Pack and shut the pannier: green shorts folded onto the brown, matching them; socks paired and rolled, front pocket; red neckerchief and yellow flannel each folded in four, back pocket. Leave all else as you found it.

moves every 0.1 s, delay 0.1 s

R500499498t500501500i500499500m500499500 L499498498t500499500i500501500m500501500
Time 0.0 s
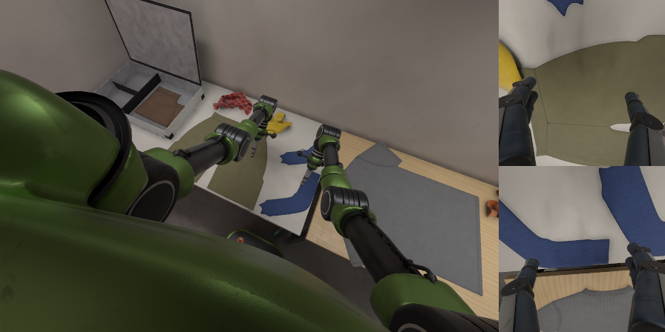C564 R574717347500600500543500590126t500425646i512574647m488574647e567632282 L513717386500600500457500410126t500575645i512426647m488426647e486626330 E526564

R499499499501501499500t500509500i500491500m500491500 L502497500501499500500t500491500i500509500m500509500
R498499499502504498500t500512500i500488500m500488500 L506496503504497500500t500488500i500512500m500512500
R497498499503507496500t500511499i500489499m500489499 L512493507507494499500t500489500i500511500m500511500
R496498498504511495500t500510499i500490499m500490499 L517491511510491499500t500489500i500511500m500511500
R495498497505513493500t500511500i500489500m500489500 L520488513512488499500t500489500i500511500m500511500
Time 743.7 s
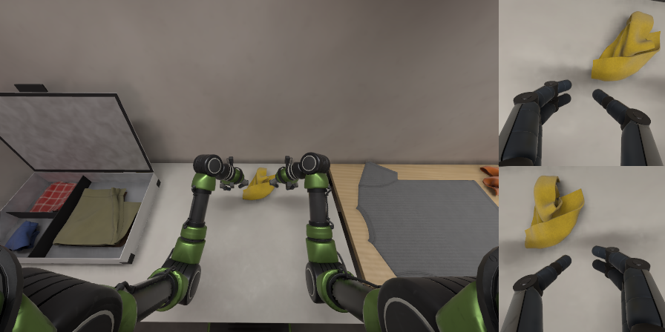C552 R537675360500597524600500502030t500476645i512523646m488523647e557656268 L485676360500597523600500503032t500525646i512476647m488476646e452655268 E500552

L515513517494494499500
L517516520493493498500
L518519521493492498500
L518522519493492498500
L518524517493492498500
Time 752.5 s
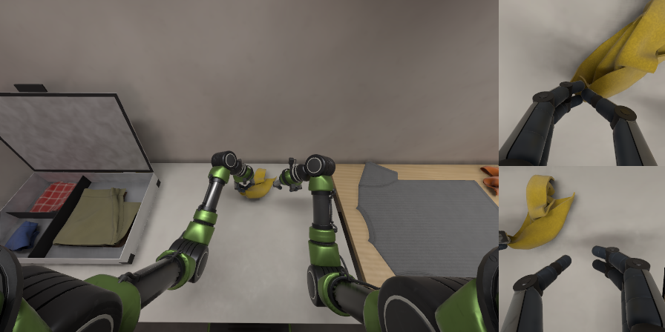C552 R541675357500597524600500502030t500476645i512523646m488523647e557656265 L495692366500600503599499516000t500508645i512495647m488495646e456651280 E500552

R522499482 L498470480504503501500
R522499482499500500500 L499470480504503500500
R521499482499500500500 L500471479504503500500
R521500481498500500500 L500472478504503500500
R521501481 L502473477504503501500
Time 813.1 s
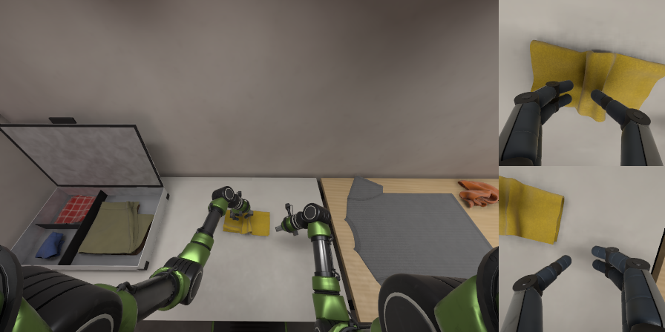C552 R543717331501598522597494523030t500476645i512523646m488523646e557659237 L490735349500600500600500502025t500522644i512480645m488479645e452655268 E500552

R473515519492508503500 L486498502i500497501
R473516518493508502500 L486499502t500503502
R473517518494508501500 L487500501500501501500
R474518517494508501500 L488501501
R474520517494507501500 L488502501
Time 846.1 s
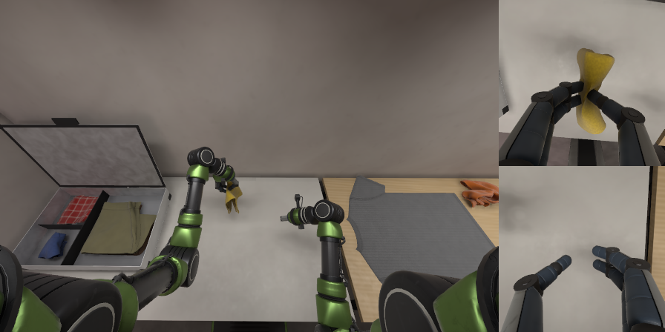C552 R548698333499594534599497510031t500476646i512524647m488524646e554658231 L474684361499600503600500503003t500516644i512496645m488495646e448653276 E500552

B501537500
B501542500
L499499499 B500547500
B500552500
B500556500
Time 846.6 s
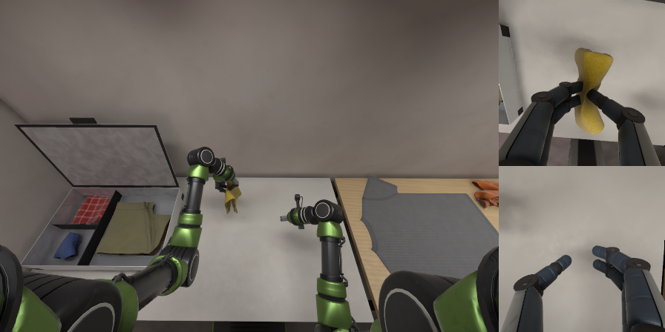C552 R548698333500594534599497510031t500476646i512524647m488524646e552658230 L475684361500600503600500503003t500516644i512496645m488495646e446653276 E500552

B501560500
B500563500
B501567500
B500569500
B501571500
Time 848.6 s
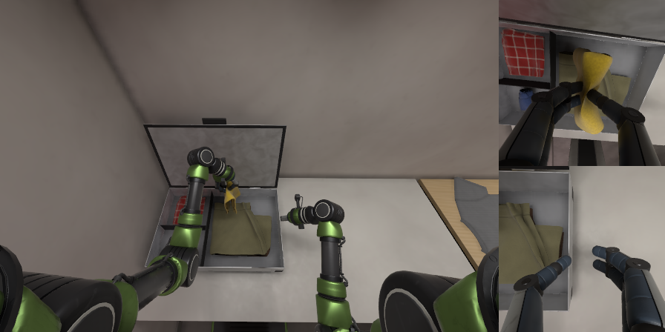C552 R549698333500594534599496510031t500476646i512524647m488524646e554658230 L475684361500600503600500503003t500516644i512496645m488495646e448653276 E500552

B500536500
B500530500
B501524500
B501518500
B500512500
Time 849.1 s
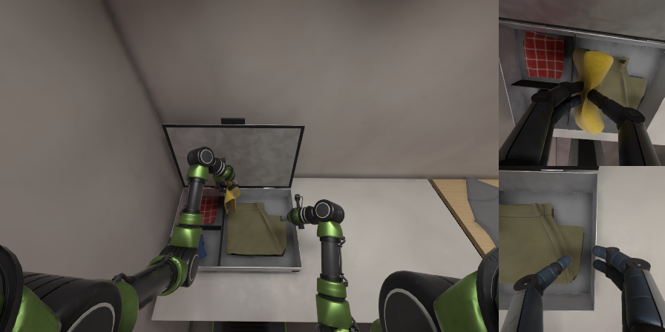C552 R549698333500594534599496510031t500476646i512524647m488524646e556658231 L476684362500600503600500503003t500516644i512496645m488495646e450653277 E500552

B500506500
hold
hold
hold
hold
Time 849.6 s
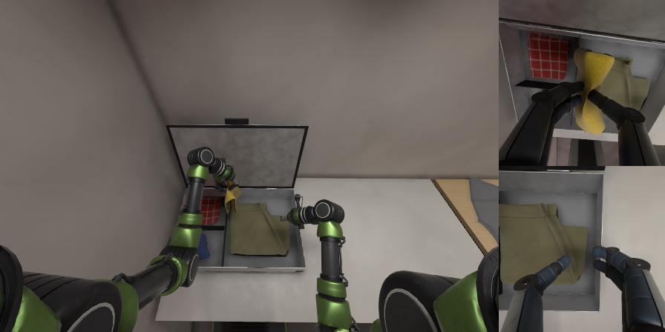C552 R549698333500594534599496510031t500476646i512524647m488524646e555658231 L475684361500600503600500503003t500516644i512496645m488495646e450653276 E500552

hold
hold
hold
hold
hold
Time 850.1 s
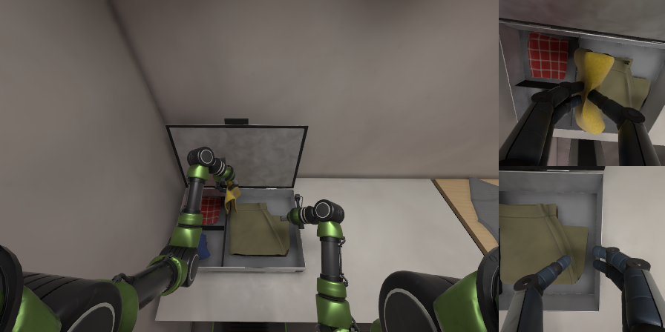C552 R549698333500594534599496510031t500476646i512524647m488524646e556658231 L475684361500600503600500503003t500516644i512496645m488495646e450653276 E500552

hold
hold
hold
hold
hold
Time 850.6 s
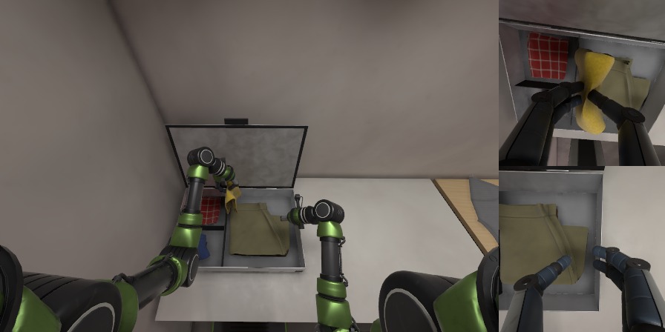C552 R549698333500594534599496510031t500476646i512524647m488524646e555658231 L475684361500600503600500503003t500516644i512496645m488495646e450653276 E500552

hold
hold
hold
hold
hold
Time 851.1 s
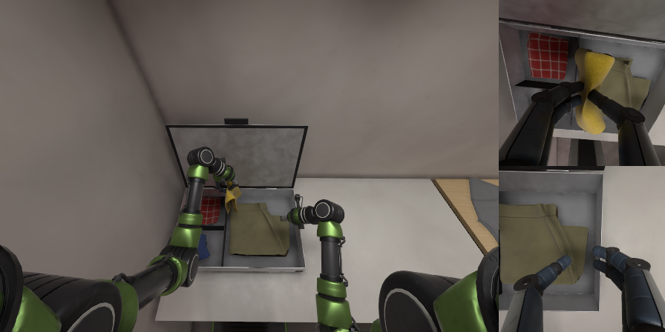C552 R549698333500594534599496510031t500476646i512524647m488524646e555658231 L475684361500600503600500503003t500516644i512496645m488495646e450653276 E500552

hold
hold
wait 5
L495499499500500501500
L489500500500500502500
L482500501500500504500
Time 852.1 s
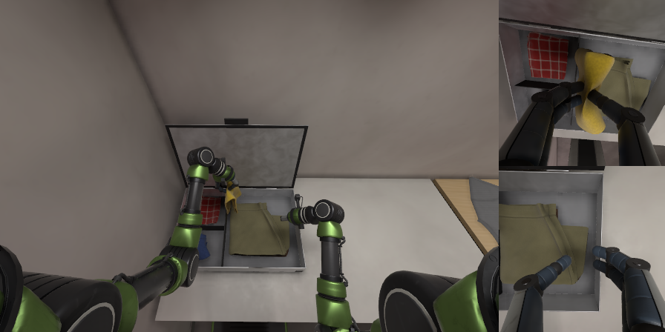C552 R549698333500594534599496510031t500476646i512524647m488524646e555658231 L474684361499600503600501503003t500516644i512496645m488495646e450653276 E500552

L476501502500500505500
L472502502500500506500
L468503502500500506500
L467504502500500507500
L467505502501500507500
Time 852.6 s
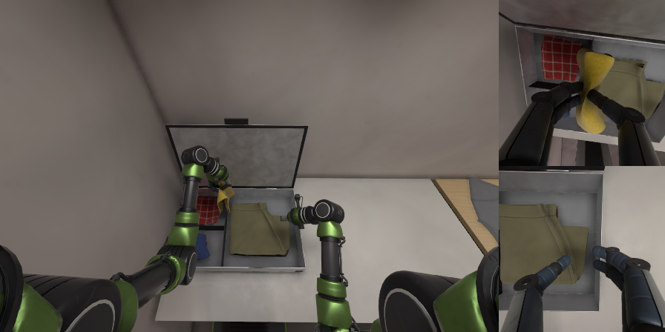C552 R549698333500594534599496510031t500476646i512524647m488524646e555658231 L465685362493600503600507503003t500516644i512496646m488495646e448652277 E500552

L468507502501500507500
L469508502500500507500
L469508501500500508500
L470508501500501508500
L470509501500501509500
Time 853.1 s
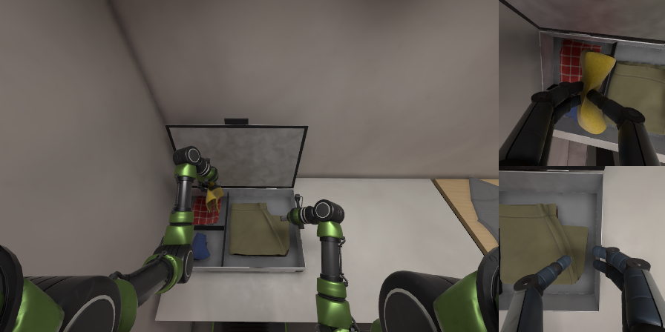C552 R549698333500594534599496510031t500476646i512524647m488524646e556658231 L452688364483599503599517503003t500515644i512496646m488495646e446652278 E500552

L470511501500500510500
L470512501500500511500
L470514501500500511500
L471517501500500511500
L472519501501500511500
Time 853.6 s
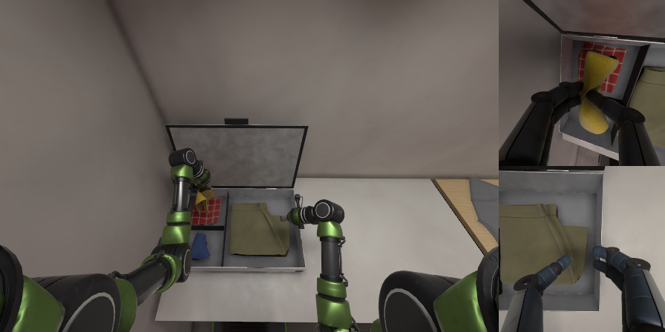C552 R549698333500594534599496510031t500476646i512524647m488524646e556658231 L438694364469595503595531502003t500515643i512495646m488495646e444652278 E500552

L474520500501500511500
L476520499501500511500
L478522499500500510500
L480523499500500509500
L483524499500500508500
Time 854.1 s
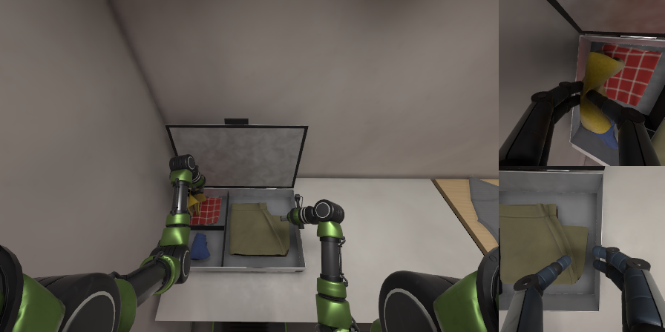C552 R549698333500594534599496510031t500476646i512524647m488524646e556658231 L428701365456590503590544502002t500515643i512495646m488495646e444652277 E500552

L486523499500500507500
L489519499501500506500
L492514499
L496508499
L498503499500501501500
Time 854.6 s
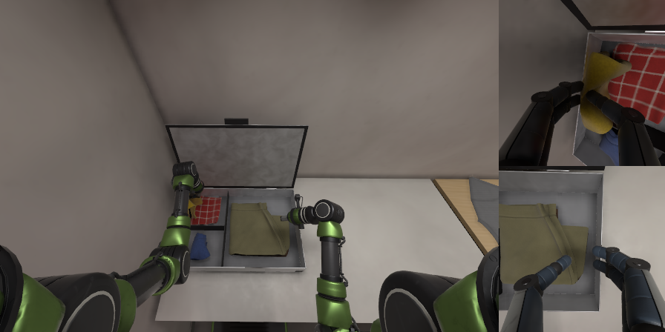C552 R549698333500594534599496510031t500476646i512524647m488524646e556658231 L422710365448585503585552503002t500514643i512495646m488495646e444653276 E500552

hold
hold
hold
hold
hold
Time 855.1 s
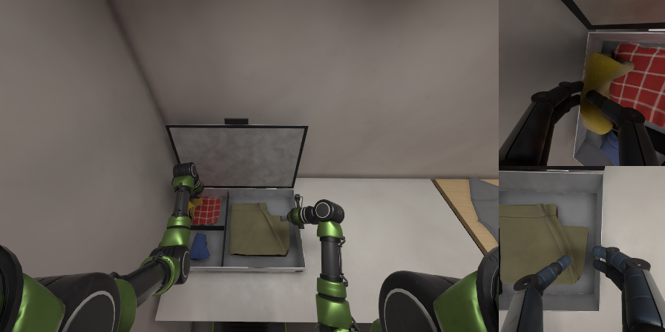C552 R549698333500594534599496510031t500476646i512524647m488524646e556658231 L421711365447585503585553502002t500514643i512495646m488495646e444653276 E500552

L496498499501498501500
L491497499502497502500
L485497499503495503500
L482497498504495504500
L484498498504494504500
L489499498505494505500
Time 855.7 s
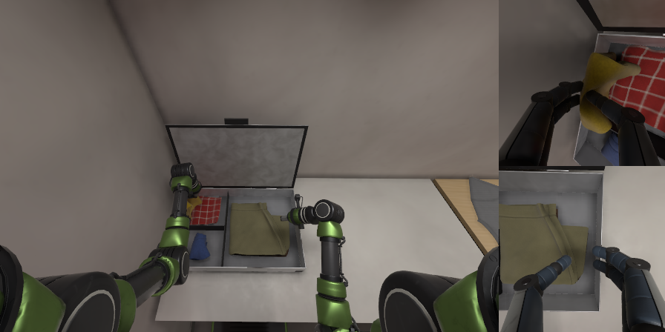C552 R549698333500594534599496510031t500476646i512524647m488524646e556658231 L416711365444583503583555508002t500514643i512495646m488494646e443653275 E500552

L496504499504495506500
L503510499502497506500
L509514499501499505500
L512515500500500504500
L514513499
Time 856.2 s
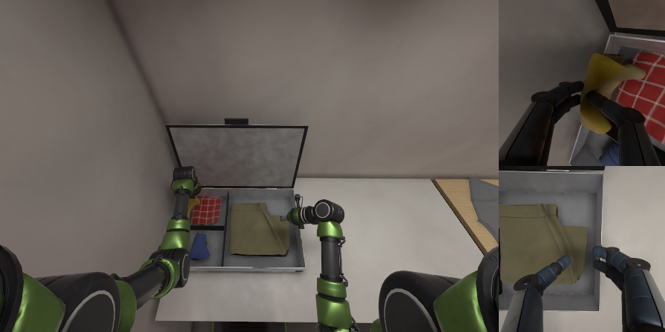C552 R549698333500594534599496510031t500476646i512524647m488524646e556658231 L416714365438579503578561514002t500514643i512495646m488494646e444653274 E500552

L516510499499501501500
L518507499499501499500
L520506499499502499500
L520506499
L520506499499502498500
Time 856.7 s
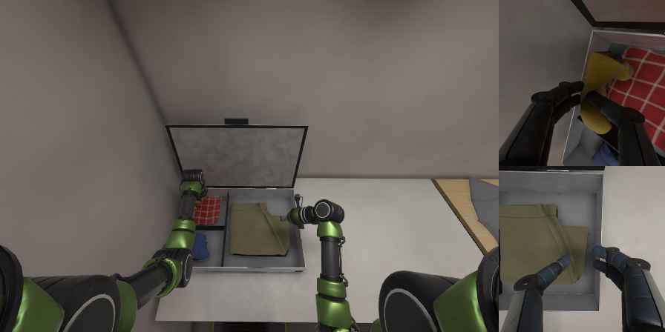C552 R549698333500594534599496510031t500476646i512524647m488524646e556658231 L423718365438578503578562512002t500514643i512495646m488494646e446653275 E500552

L519507499
L519507499499501497500
L518508499499501497500
L518508499499501497500
L518508499500501497500
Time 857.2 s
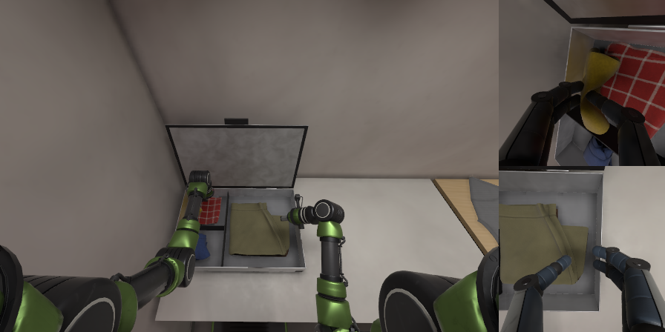C552 R549698333500594534599496510031t500476646i512524647m488524646e555658231 L431721365440580503580559510002t500514643i512495646m488494646e448653276 E500552

L517508499500501497500
L517508499500501497500
L517508499499502497500
L517509499499502496500
L517509499499502495500
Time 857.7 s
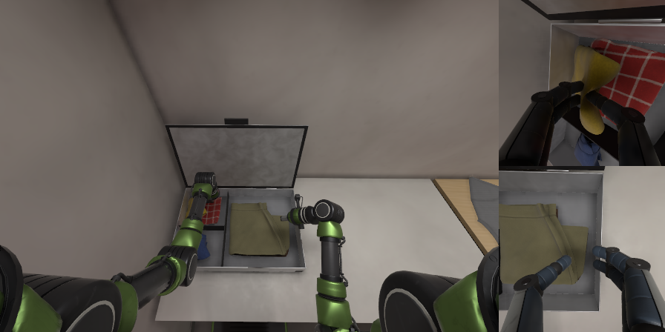C552 R549698333500594534599496510031t500476646i512524647m488524646e555658231 L437725365443582503582557508002t500514643i512495646m488494646e449652277 E500552

L517509499499501494500
L517509499499501494500
L517509499500501494500
L516510499500501494500
L515509499500501494500
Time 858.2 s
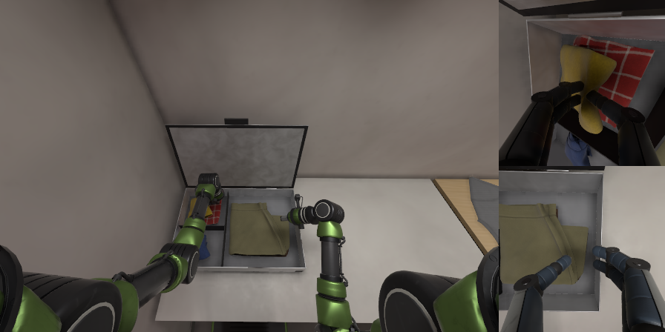C552 R549698333500594534599496510031t500476646i512524647m488524646e555658231 L444729365449586503586551506002t500514643i512495646m488495646e450652278 E500552

L513508499499501494500
L510506499
L507504499500501497500
L504503499500501498500
L502501499
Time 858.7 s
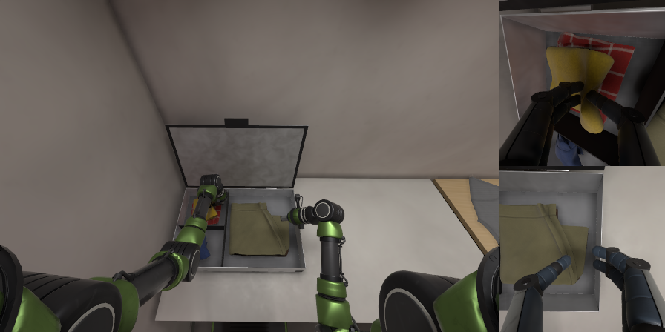C552 R549698333500594534599496510031t500476646i512524647m488524646e555658231 L450732365455589503589544505002t500514643i512495646m488495646e450651279 E500552

hold
hold
L500498499
L500497499t500482492i500514492m500515492
Lt500495498i500499498m500499498
Lt500506502i500486500m500486500
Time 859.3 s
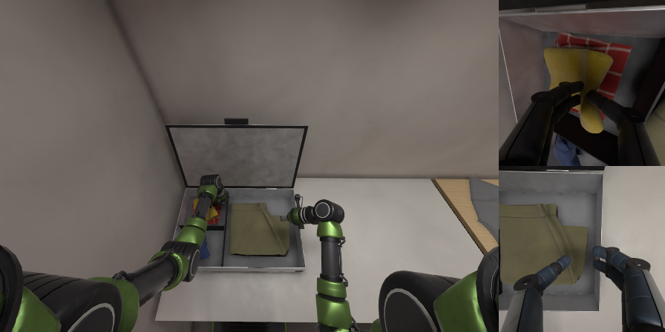C552 R549698333500594534599496510031t500476646i512524647m488524646e555658231 L450732365456590503590544504003t500515643i512494646m488494646e450651279 E500552

Lt500509502i500484500m500484500
Lt500510503i500485501m500485501
Lt500505501i500493501m500493500
Lt500501500m500498500
Li500501500m500501500
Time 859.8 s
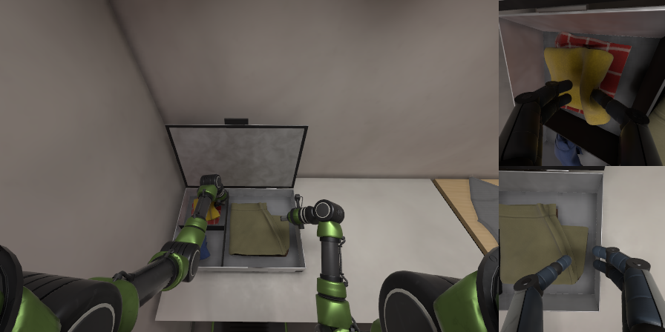C552 R549698333500594534599496510031t500476646i512524647m488524646e555658231 L450732365456590503590544504028t500523645i512478647m488478647e450651279 E500552

Li500501500
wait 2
L502496499
L504492499
L507487499
L508483499
L510480498501500497500
L510478498501500494500
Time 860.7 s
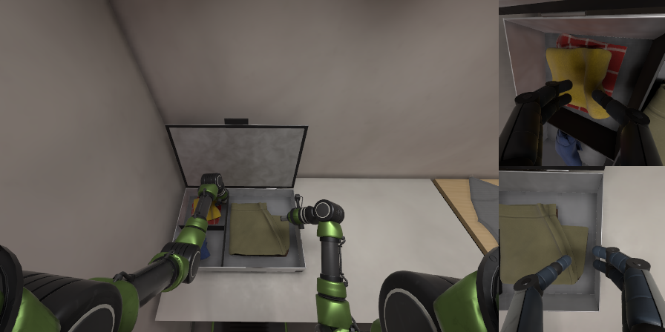C552 R549698333500594534599496510031t500476646i512524647m488524646e555658231 L452728365456590503590544504028t500523645i512478647m488478647e451652278 E500552

L509477497501500492500
L508476497501500491500
L508475496501501490500
L507475495502501489500
L507475495502501489500
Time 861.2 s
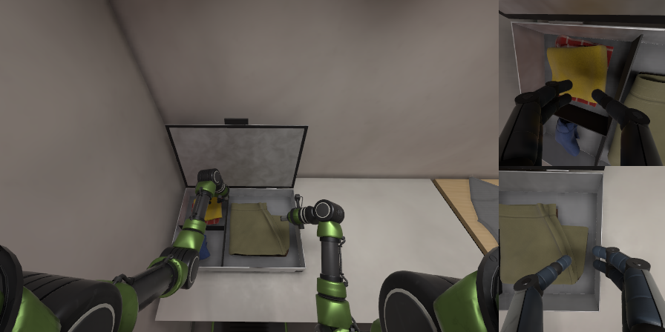C552 R549698333500594534599496510031t500476646i512524647m488524646e555658231 L456719364467594505594533504028t500523645i512478647m488478647e450653274 E500552

L506475495502500489500
L505477494501500489500
L504479494501500490500
L503483495501500492500
L502488497501500495500
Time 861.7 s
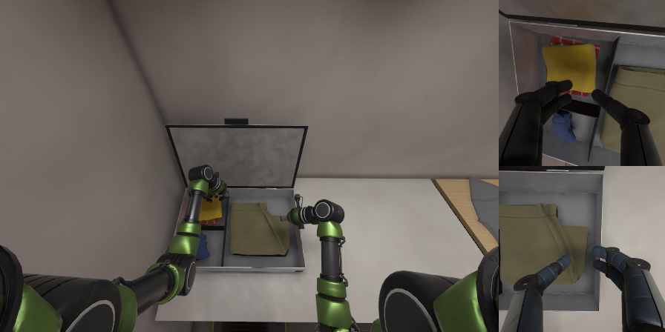C552 R549698333500594534599496510031t500476646i512524647m488524646e555658231 L459709362482598508598518504028t500523645i512478647m488478647e448655271 E500552

L501493498500500497500
hold
L500498499
hold
hold
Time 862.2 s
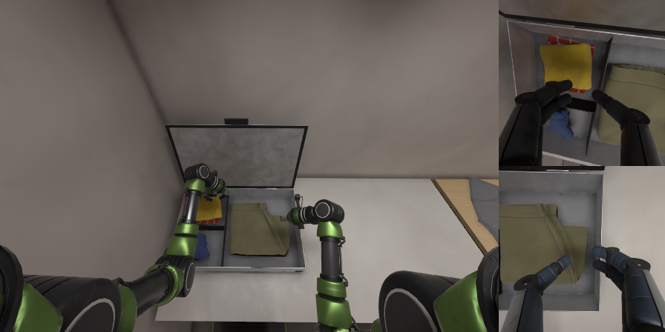C552 R549698333500594534599496510031t500476646i512524647m488524646e555658231 L460707362486599508599514504028t500523645i512478647m488478647e448655270 E500552

L498500495502502500500
L496500491505504500500
L494501484508507500500
L492501480510510500500
L490503476512512500500
L489504474513513500500
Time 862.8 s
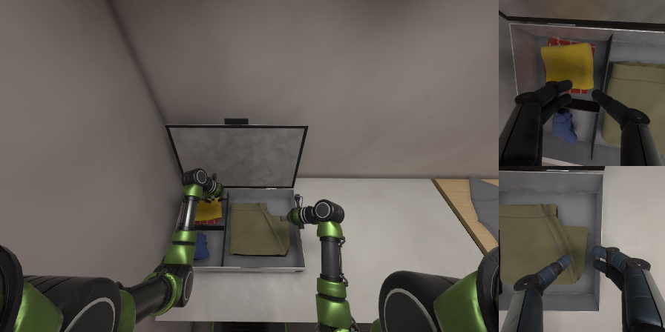C552 R549698333500594534599496510031t500476646i512524647m488524646e555658231 L458707358487598516599514499028t500523645i512478647m488478647e447657263 E500552

L488505472514513500500
L488505471514513500500
L488506470514513501500
L488506470514513501500
L488507469514513502500
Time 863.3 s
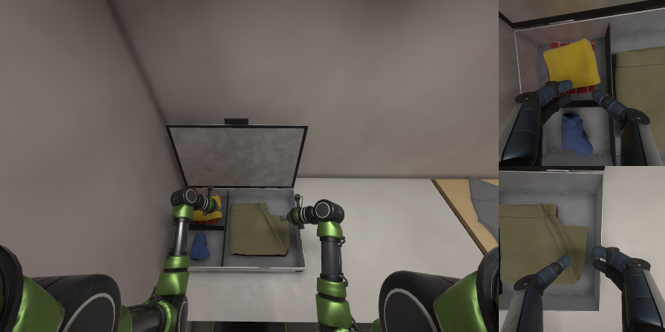C552 R549698333500594534599496510031t500476646i512524647m488524646e556658231 L454709348491593537597516483028t500523645i512478647m488478647e447659244 E500552

L488508469515512503500
L488509468516511503500
L488510468516510504500
L488509470514510504500
L490508473513509503500
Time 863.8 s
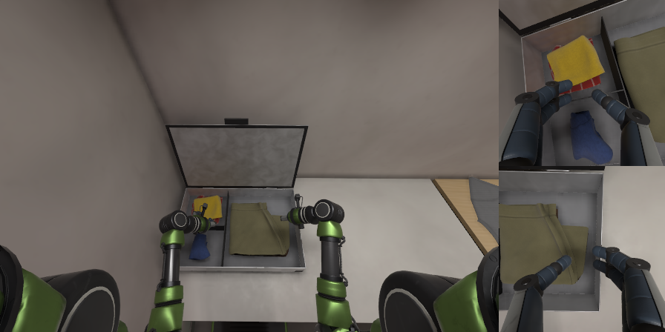C552 R549698333500594534599496510031t500476646i512524647m488524646e556658231 L448713335497581558592525471028t500523645i512478647m488478647e451656222 E500552

L492506478510507502500
L495505484507505502500
L497503490
L498502495502501501500
L499500498
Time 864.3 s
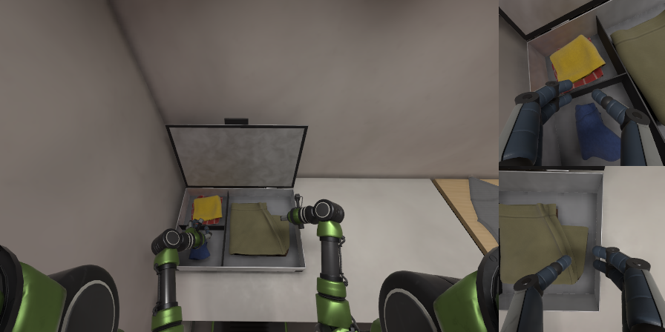C552 R549698333500594534599496510031t500476646i512524647m488524646e555658232 L446715328500574568589532466028t500523645i512478647m488478647e456654215 E500552

hold
hold
B496500500
B483500500
B467500500
B458500499
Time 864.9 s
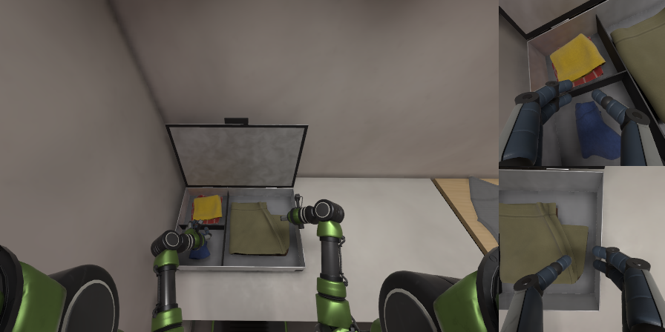C552 R549699332500594534599496510031t500476646i512524647m488524646e556658229 L445715327499574568589532466028t500523645i512478647m488478647e456654213 E500552

B460500499
B472500500
hold
L500504510
hold
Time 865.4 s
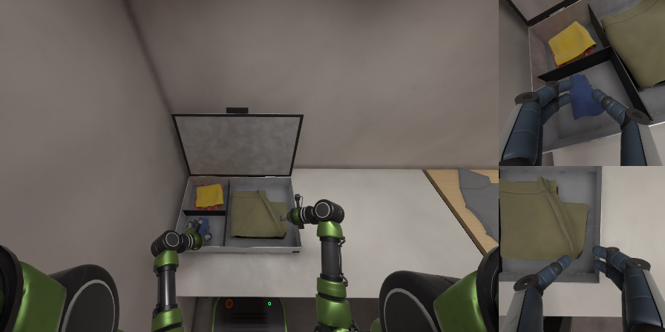C551 R549697336500593536599496510031t500476646i512524647m488524646e556658238 L445714331499573569589532467028t500523645i512478647m488478647e455654221 E500552

hold
hold
hold
hold
hold
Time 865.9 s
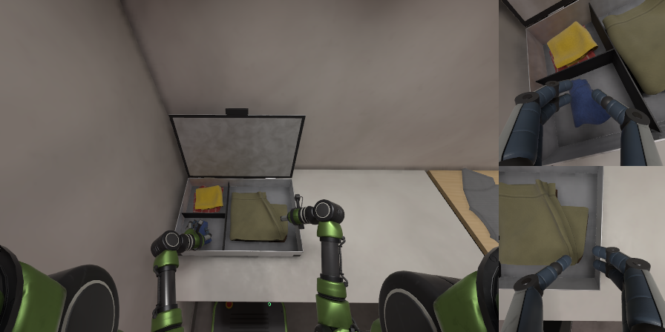C552 R549698333500594534599496510031t500476646i512524647m488524646e555658231 L446715327499573568589532466028t500523645i512478647m488478647e456654214 E500552

hold
hold
hold
hold
hold
